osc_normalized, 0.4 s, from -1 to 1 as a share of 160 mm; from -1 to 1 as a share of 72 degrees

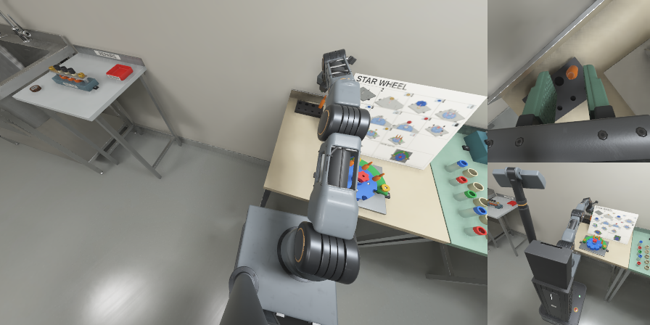R 765 -68 127, 40 -29 -87, -59 -81 0, 34. Base. Head 12 60. Camera 6 180 638, 49 10 -87, 21 -98 0

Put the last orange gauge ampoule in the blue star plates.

[0.005, 0.003, -0.059, 0.000, 0.000, 0.000, 0.28, 0.000, 0.000, 0.000, 0.000, 0.000]
